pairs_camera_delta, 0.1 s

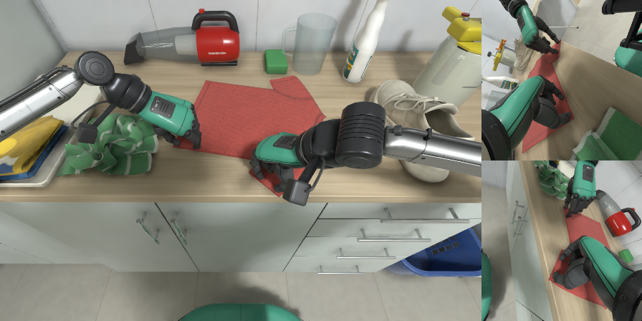R 57 41 469, 0 60 80, -74 -53 41, 17, tips 15 24 124, 15 69 125, 6 43 75, -10 40 66, -22 39 59. L -126 -39 530, 6 39 92, -98 -17 13, 18, tips 15 -24 124, 15 -70 125, 6 -43 74, -10 -40 66, -22 -39 59. Base. Head 0 46. Camera 1294, 0 -61 -80

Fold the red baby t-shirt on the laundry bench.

R: position x=+0 y=+1 z=+2 rotation rx=-0.1 ry=+0.0 rz=+0.0 grip=-17 thumb thumb_x=+3 thumb_y=+29 thumb_z=-10 index index_x=+4 index_y=-28 index_z=-10 middle middle_x=+0 middle_y=+0 middle_z=-3 ring ring_x=+0 ring_y=+0 ring_z=-3 little little_x=+1 little_y=+0 little_z=-3 | L: position x=+2 y=+1 z=+1 rotation rx=-0.1 ry=+0.0 rz=+0.0 grip=-18 thumb thumb_x=+3 thumb_y=-28 thumb_z=-9 index index_x=+4 index_y=+26 index_z=-9 middle middle_x=+0 middle_y=+0 middle_z=-3 ring ring_x=+0 ring_y=+0 ring_z=-3 little little_x=+1 little_y=+0 little_z=-2 | base forward=+0 left=+0 turn_left=+0.0
